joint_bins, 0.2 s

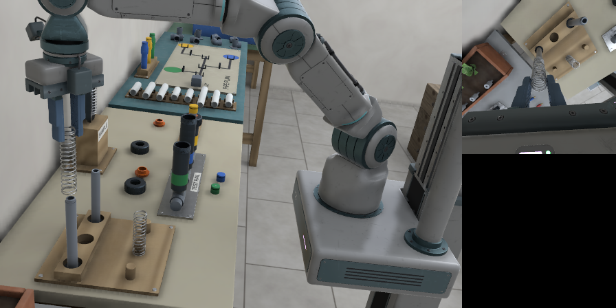R joints -37 44 -28 49 20 91 53, 632 272 1119, 0 0 -100, -59 -81 0, 25. Torso joints 505. Camera 389 1003 1469, -3 -90 -44, -99 -2 12

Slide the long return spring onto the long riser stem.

124 128 122 135 132 123 125 45 127
